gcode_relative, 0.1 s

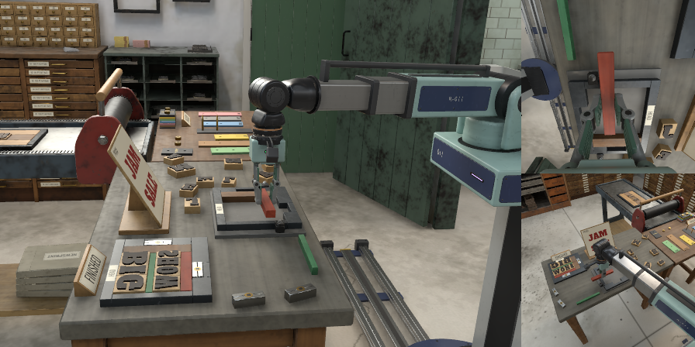R 677 181 944, 0 4 -100, 100 0 0, 20. Camera 861 1327 1395, -14 -94 -32, -99 14 3

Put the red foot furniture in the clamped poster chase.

G91 G1 X-6.7 Y-12.9 Z-2.4 A0.2 B0.1 C-0.1 S10.0
